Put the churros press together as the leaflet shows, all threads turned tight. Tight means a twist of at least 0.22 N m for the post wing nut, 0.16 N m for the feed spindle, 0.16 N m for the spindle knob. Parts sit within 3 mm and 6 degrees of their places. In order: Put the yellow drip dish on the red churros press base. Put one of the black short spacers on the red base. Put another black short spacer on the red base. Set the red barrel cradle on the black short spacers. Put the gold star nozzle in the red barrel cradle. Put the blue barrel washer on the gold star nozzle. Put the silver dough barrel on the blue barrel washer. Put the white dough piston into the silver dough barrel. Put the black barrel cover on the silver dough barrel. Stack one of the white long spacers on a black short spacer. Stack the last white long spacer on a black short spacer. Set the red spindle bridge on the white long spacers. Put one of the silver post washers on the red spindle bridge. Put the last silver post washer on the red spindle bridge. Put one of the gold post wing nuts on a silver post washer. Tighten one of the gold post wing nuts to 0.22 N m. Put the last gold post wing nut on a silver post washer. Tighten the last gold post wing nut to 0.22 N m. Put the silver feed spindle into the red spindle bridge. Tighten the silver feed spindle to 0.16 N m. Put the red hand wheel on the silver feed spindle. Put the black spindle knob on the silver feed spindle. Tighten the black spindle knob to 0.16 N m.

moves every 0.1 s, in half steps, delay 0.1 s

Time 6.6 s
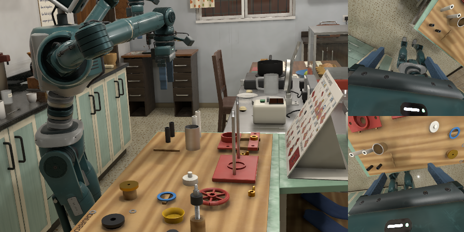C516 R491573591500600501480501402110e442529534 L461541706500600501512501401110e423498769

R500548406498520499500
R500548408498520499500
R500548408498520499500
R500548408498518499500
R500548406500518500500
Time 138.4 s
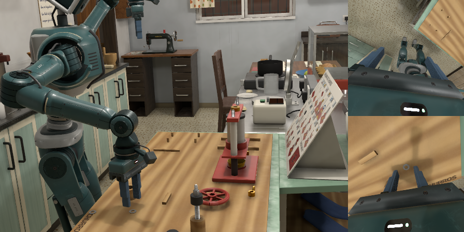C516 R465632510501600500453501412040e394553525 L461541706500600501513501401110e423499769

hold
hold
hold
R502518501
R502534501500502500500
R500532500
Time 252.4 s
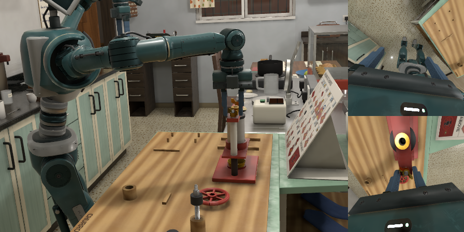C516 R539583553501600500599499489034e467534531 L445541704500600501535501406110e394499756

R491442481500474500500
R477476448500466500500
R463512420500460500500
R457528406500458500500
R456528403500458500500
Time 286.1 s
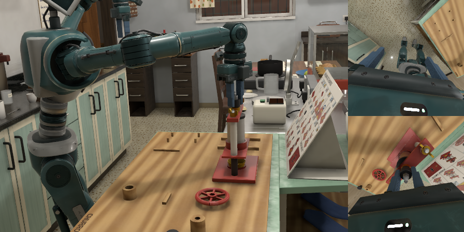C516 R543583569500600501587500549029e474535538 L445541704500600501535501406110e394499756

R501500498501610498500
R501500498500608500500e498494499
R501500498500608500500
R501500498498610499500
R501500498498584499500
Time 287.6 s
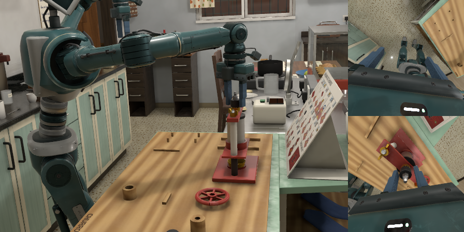C516 R543583569500600501572500430041e474534538 L445541704500600501535501406110e394499756

R501500498498396499500e496498498
R500500500498394499500
R499498502500394500500
R500500500500394500500
R501500498500394500500
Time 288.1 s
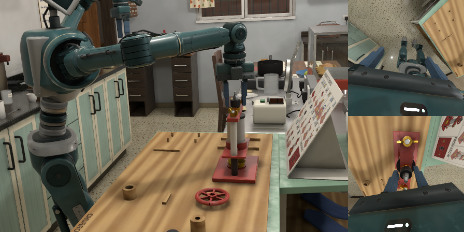C516 R543583569500600500597499523041e474535538 L445541704500600501535501406110e394499756

R500500500500392500500e498500499
R500500500500394500500
R499500502500394500500
R500502500500394500500
R500500500500394500500e500500500
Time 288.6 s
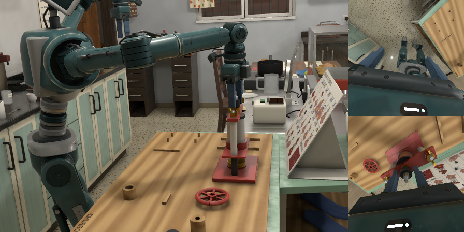C516 R543583569500600501533499594041e474536538 L445541704500600501535501406110e394499756

R500500500498394499500
R500500500498394499500
R500500500500394500500
R500500500500394500500e500496500
R500500500500392500500
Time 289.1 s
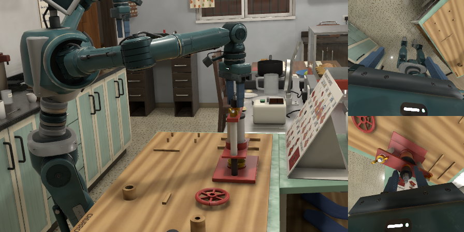C516 R543583569501600500447500585041e474536538 L445541704500600501535501406110e394499756

R500498500500394500500
R500500500500396500500
R501502498500394500500
R500500500500394500500
R500500500500402500500
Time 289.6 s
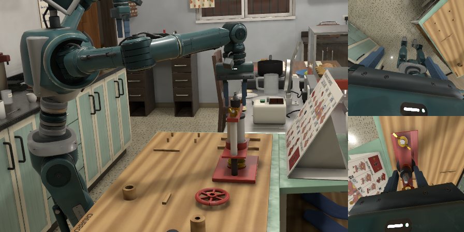C516 R543583569501600501401501490041e474536538 L445541704500600501535501406110e394499756

R500500500500438500500e498494499
hold
hold
R500500500500500500477
hold
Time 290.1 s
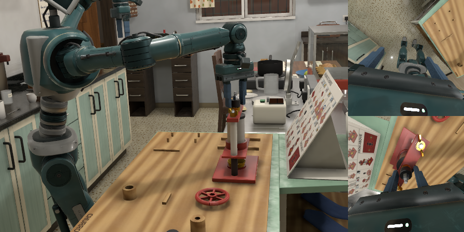C516 R543583569501600501411501455041e474536538 L445541704500600501535501406110e394499756

hold
hold
R500500500500508500500
R500500500500546500500
R500500500500586500500
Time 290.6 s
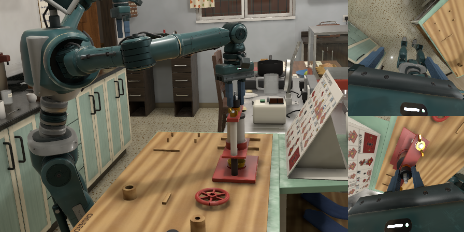C516 R543583569501600501408501461029e474536538 L445541704500600501535501406110e394499756

R500500500500606500500
R500500500500610500500
R500500500500610500500
R500500500500608500500e499494502
R500500500502608501500
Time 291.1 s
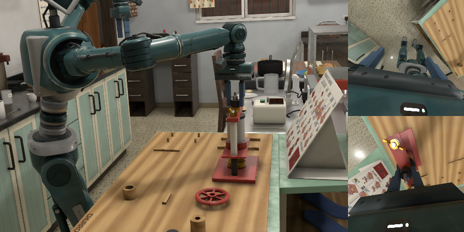C516 R543583569501600500416501555028e474536538 L445541704500600501535501406110e394499756

R502500501502610501500
R502500501502608501500
R503500499502610501500
R503500499503610499500e500492500
R503500499501608498500
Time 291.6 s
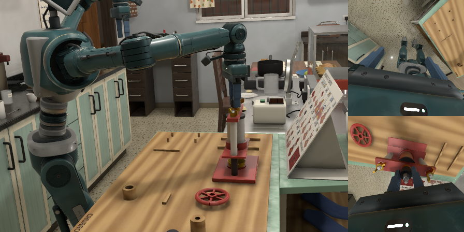C516 R542584569500600500504500600028e474535538 L445541704500600501535501406110e394499756

R503500499501608498500
R503500499501610498500
R501500498501612498500
R501500498501612498500
R501500498501612498500e498494499
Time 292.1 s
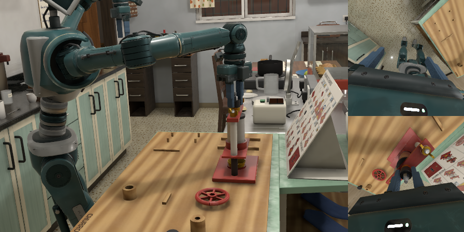C516 R543584569501600500587499549030e474535538 L445541704499600501535501406110e394499756

R500500500500610500500
R500500500502596501500
R501500498503580499500
R501500498501572498500
R502500501500564500500
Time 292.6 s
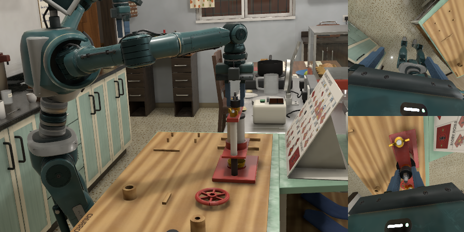C516 R543584569500600501594500467029e474534538 L445541703500600501535501406110e394499756

R502500501500542500500
hold
hold
hold
R501500498500506500517
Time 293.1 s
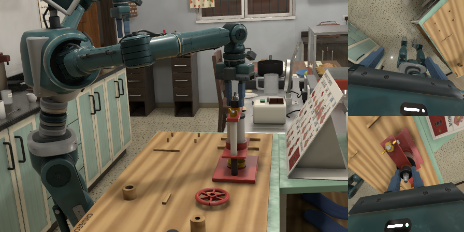C516 R543584569500600501584500446029e474534538 L445541704500600501535501406110e394499756

hold
R500500500
hold
hold
hold
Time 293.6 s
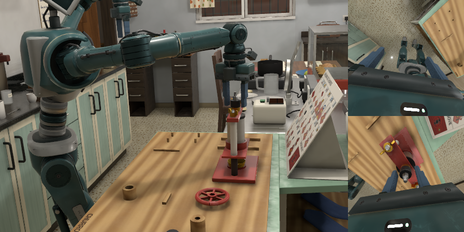C516 R543584569500600501583500444046e474534538 L445541704500600501535501406110e394499756

R500476500
R500450500
R499438502
R498438499500498500540
R494448484500500500540e494480499
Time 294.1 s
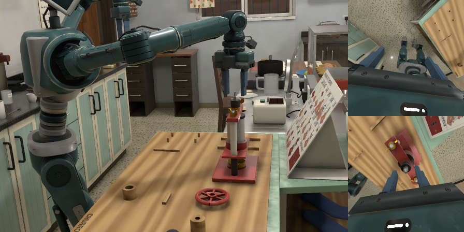C516 R542571569500600501583500444050e474531540 L445541704500600501535501406110e394499756

R484464467500500500540e482486486
R473502444500500500540
R465538427500500500540
R462554419500500500533
R462556419
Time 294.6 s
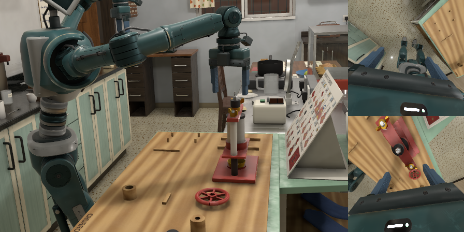C516 R535574553501600501583500444095e465535530 L445541703500600501535501406110e394499756

R460556418
R459554420
R461556421
R463558422
R466566428
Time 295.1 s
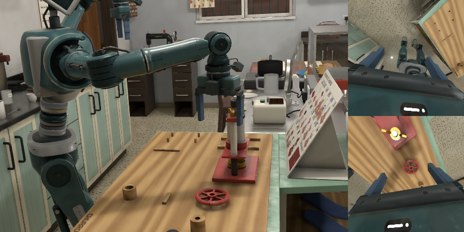C516 R525589531501600501583500444110e451545520 L445541704500600501535501406110e394499756

R469574438
R474584447
R479590458
R486596472
R492596483
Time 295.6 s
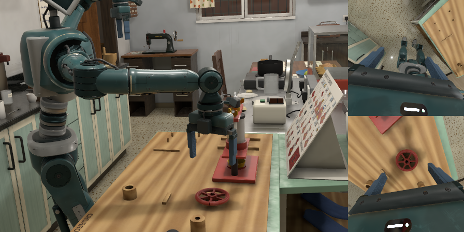C516 R519613518501600501583500444110e444549517 L445541704500600501535501406110e394499756

R496578494498500499500
R499556497
R500528500
hold
hold
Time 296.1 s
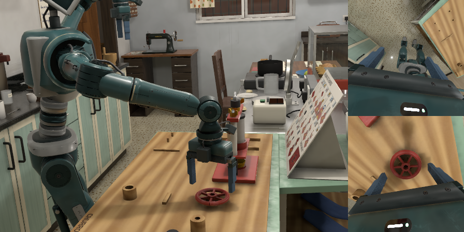C516 R519626517501600500583499444110e447548518 L445541704500600501535501406110e394499756

hold
R502500501
hold
R500500500
hold
R500502500
R500514500
R501526503
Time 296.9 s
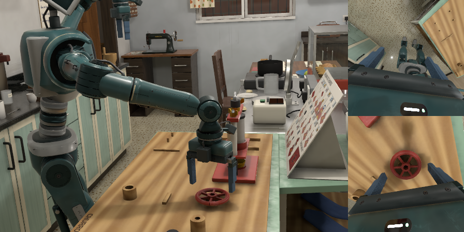C516 R519626517501600500583499444110e447548518 L445541704500600501535501406110e394499756

R501530503501500503500
R500530500
R500524500500500500500
R500518500
R500510500
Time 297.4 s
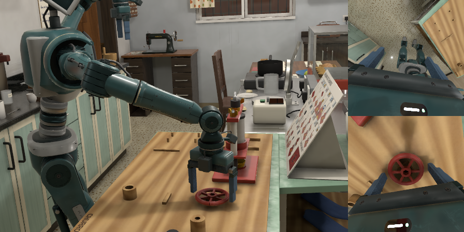C516 R519634517500600500583500444110e451548520 L445541704500600501535501406110e394499756

hold
hold
R500500500500500500473
hold
hold
hold
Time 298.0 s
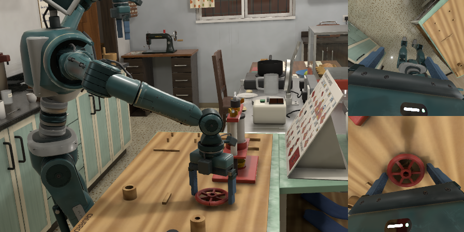C516 R519635517500600500583500444096e451548520 L445541704500600501535501406110e394499756

hold
hold
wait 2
R500476500
R500448500500496500500
R500424500500488500500
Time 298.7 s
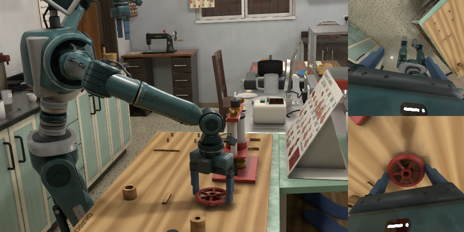C516 R519631517500600500583500444094e448548519 L445541704499600501535501406110e394499756

R498410499500480500500
R500400500500474500500
R499400502500472500500
R502398505500472500500
R505400509499472502500
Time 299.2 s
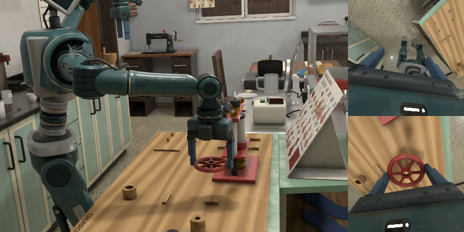C516 R519606517501600500593499464094e443548517 L445541704499600501535501406110e394499756

R512402523499470502500
R519408537500468500500
R526418553500468500500
R533432567500468500500
R537448578500470500500
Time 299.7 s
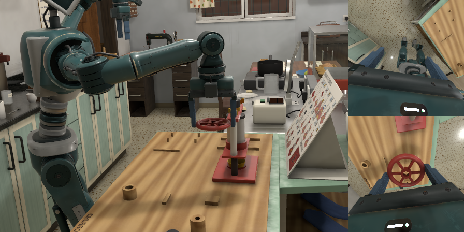C516 R523581527501600500600499492094e452544520 L445541704500600501535501406110e394499756

R541456584500472500500
R542464587502472501500e554466535
R542468587502472501500
R542468587500474500500
R541470589500474500500
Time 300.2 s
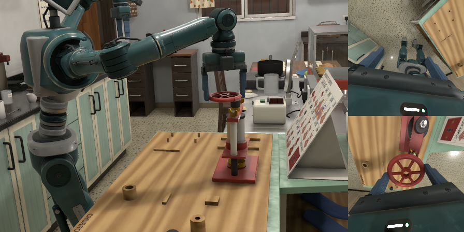C516 R534570550500600501598500519094e466536531 L445541704500600501535501406110e394499756

R542474587500472500500
R537486578501474498500
R524508550501478498500
R512526523500484500500
R503522503500492500500
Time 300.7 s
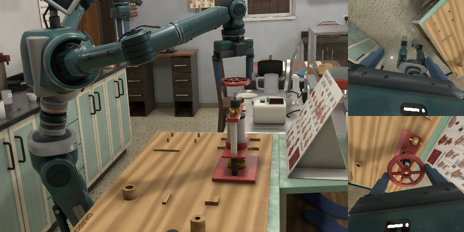C516 R542568569500600500591500541094e476533541 L445541704500600501535501406110e394499756

R500506500
hold
hold
R500500500
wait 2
R500510500
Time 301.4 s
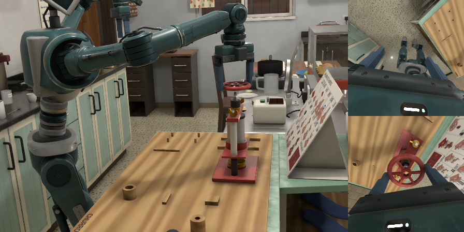C516 R543570570500600500590500543094e476533540 L445541704500600501535501406110e394499756

R500522500
R501526498
R501524498
R498520499
R498516499
